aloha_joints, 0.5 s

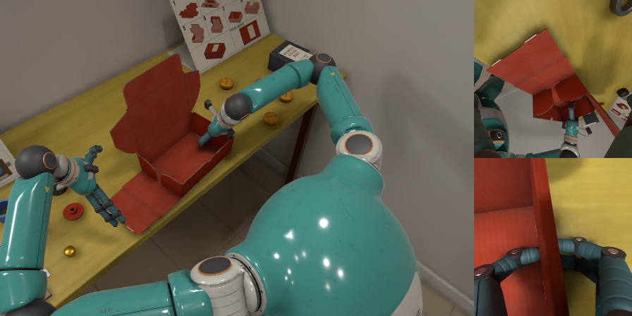R joints 107 64 -71 126 -115 86 -6, 518 -121 6, 47 2 -88, 5 -100 1, 15, tips 0 -23 130, 12 8 130, -12 10 130. L joints 82 86 -32 103 -61 85 17, 494 234 105, 3 -53 -85, 90 -36 25, 126, tips 0 101 126, 12 -102 129, -12 -103 128. Torso joints 365. Base. Camera -80 407 883, 42 -47 -78, -70 -71 5
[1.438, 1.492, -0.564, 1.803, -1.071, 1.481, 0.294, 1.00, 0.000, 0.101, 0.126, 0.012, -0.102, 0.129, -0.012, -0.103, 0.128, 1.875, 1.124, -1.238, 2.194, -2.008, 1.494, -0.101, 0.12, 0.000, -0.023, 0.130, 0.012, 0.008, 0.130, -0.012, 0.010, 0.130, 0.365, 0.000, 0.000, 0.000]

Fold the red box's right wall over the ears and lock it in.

[1.438, 1.492, -0.564, 1.803, -1.071, 1.481, 0.294, 1.00, 0.000, 0.103, 0.125, 0.012, -0.103, 0.128, -0.012, -0.103, 0.129, 1.818, 1.195, -1.171, 2.151, -1.878, 1.354, -0.183, 0.00, 0.000, -0.003, 0.118, 0.012, -0.008, 0.122, -0.012, -0.009, 0.120, 0.364, 0.000, 0.000, 0.000]
